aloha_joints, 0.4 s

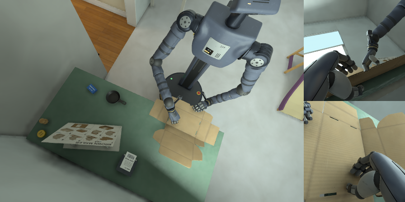R joints 32 18 -58 80 49 -52 -22, 489 12 802, -1 -2 -100, 41 91 -2, 25, tips 15 26 124, 21 66 125, 4 67 125, -12 67 122, -28 70 109. L joints 3 26 -76 50 -135 -93 168, 334 126 786, 85 -51 -16, -13 8 -99, 40, tips 15 -19 124, 21 -74 125, 4 -74 125, -13 -74 121, -27 -77 110. Torso joints 798. Base. Camera 791 -95 1981, -27 -9 -96, -49 87 5
[0.055, 0.451, -1.322, 0.880, -2.363, -1.626, 2.925, 0.42, 0.015, -0.019, 0.124, 0.021, -0.074, 0.125, 0.004, -0.074, 0.125, -0.013, -0.074, 0.121, -0.027, -0.077, 0.110, 0.565, 0.309, -1.019, 1.403, 0.855, -0.909, -0.380, 0.26, 0.015, 0.026, 0.124, 0.021, 0.066, 0.125, 0.004, 0.067, 0.125, -0.012, 0.067, 0.122, -0.028, 0.070, 0.109, 0.798, 0.000, 0.000, 0.000]

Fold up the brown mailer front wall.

[0.055, 0.453, -1.322, 0.885, -2.363, -1.623, 2.924, 0.28, 0.015, -0.025, 0.124, 0.021, -0.067, 0.125, 0.004, -0.066, 0.125, -0.013, -0.066, 0.121, -0.028, -0.072, 0.110, 0.563, 0.306, -1.022, 1.390, 0.854, -0.904, -0.386, 0.27, 0.015, 0.026, 0.125, 0.021, 0.069, 0.125, 0.004, 0.067, 0.125, -0.012, 0.067, 0.122, -0.028, 0.069, 0.110, 0.798, 0.000, 0.000, 0.000]
